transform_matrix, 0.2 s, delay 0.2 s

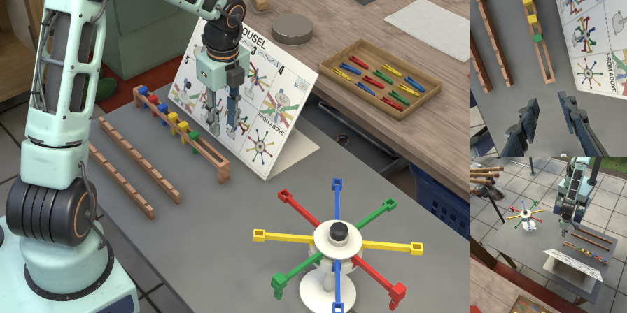R 471 181 202, -1 -1 -100, 100 7 -1, 36. Base. Camera -121 -688 1152, 41 57 -71, 82 -58 0
matrix: -0.067 0.998 -0.008 0.471 0.998 0.067 -0.008 0.181 -0.007 -0.009 -1.000 0.202; gripper: 0.036
base: 0.000 0.000 0.000

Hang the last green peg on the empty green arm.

matrix: -0.068 0.998 -0.007 0.469 0.998 0.068 -0.002 0.275 -0.001 -0.007 -1.000 0.164
